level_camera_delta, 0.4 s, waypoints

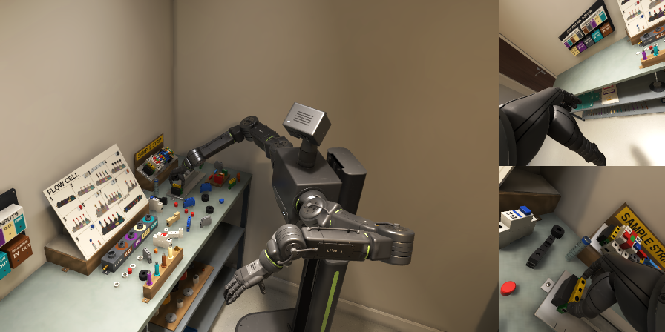R -265 1134 1747, 0 100 -1, -94 0 35, 26, tips 12 12 104, 12 63 105, 5 38 52, -9 36 47, -18 35 43. L 60 842 798, 0 100 0, 98 0 21, 81, tips 13 10 103, 18 -89 104, 3 -90 105, -11 -90 102, -24 -88 86. Base. Camera 1193, 4 49 87, 100 -8 0

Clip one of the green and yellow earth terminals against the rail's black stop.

R501508501500500500485t502530492i505471491m500499501r500500500l500500500 L500500500
